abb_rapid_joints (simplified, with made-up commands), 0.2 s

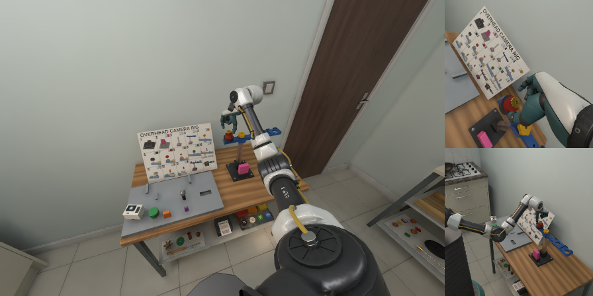R joints 50 46 77 47 -92 -12, 553 -532 320, 1 0 -100, 100 6 1, 36, tips 15 12 124, 15 82 126, 6 44 74, -10 40 66, -22 39 59. Torso joints 356. Base. Head -41 36. Camera 74 -63 710, 59 -53 -61, -66 -75 2
MoveAbsJ [50.0,45.8,77.4,46.7,-92.1,-12.2], v10, fine, tool0;
g_MoveTo 36.3;
Set_thumb [14.9,11.6,124.3];
Set_index [15.4,82.1,125.6];
Set_middle [6.0,43.6,74.0];
Set_ring [-9.8,39.9,66.1];
Set_little [-21.8,39.0,59.4];
Set_torso [355.6];
Set_base [0.0,0.0,0.0];
Set_head [-41.1,36.0];

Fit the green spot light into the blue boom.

MoveAbsJ [44.9,46.3,86.4,47.5,-90.7,-6.3], v200, fine, tool0;
g_MoveTo 36.4;
Set_thumb [15.1,11.1,124.2];
Set_index [15.4,82.5,125.6];
Set_middle [6.0,43.7,74.0];
Set_ring [-9.8,39.9,65.9];
Set_little [-21.6,38.9,59.5];
Set_base [0.1,0.0,0.0];
Set_head [-41.0,36.1];
